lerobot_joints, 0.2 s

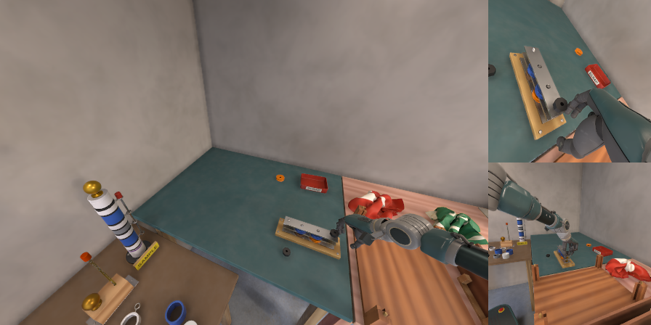R joints 50 87 -74 104 76 -31 9, 473 -395 873, -1 1 -100, 97 23 -1, 42, tips 15 17 124, 23 74 125, 6 75 125, -10 40 66, -21 39 59. Torso joints 714. Base. Camera 140 -9 1453, 82 -1 -57, -2 -100 0
{"j1.pos": 50.0, "j2.pos": 87.4, "j3.pos": -73.8, "j4.pos": 104.5, "j5.pos": 76.3, "j6.pos": -31.1, "j7.pos": 9.3, "grip.pos": 43, "thumb_x.pos": 15.2, "thumb_y.pos": 17.4, "thumb_z.pos": 124.4, "index_x.pos": 22.8, "index_y.pos": 73.6, "index_z.pos": 124.7, "middle_x.pos": 5.9, "middle_y.pos": 74.6, "middle_z.pos": 124.7, "ring_x.pos": -9.6, "ring_y.pos": 40.1, "ring_z.pos": 65.6, "little_x.pos": -21.3, "little_y.pos": 38.8, "little_z.pos": 59.4, "t1.pos": 713.6, "forward.pos": 0.0, "left.pos": 0.0, "turn_left.pos": 0.0}

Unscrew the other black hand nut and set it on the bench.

{"j1.pos": 50.4, "j2.pos": 84.7, "j3.pos": -73.0, "j4.pos": 106.8, "j5.pos": 68.9, "j6.pos": -33.9, "j7.pos": 17.3, "grip.pos": 46, "thumb_x.pos": 15.2, "thumb_y.pos": 17.3, "thumb_z.pos": 124.3, "index_x.pos": 23.8, "index_y.pos": 77.6, "index_z.pos": 125.7, "middle_x.pos": 6.2, "middle_y.pos": 75.4, "middle_z.pos": 124.6, "ring_x.pos": -9.6, "ring_y.pos": 40.1, "ring_z.pos": 65.2, "little_x.pos": -21.1, "little_y.pos": 38.8, "little_z.pos": 59.4, "t1.pos": 713.6, "forward.pos": 0.2, "left.pos": -0.1, "turn_left.pos": 0.1}
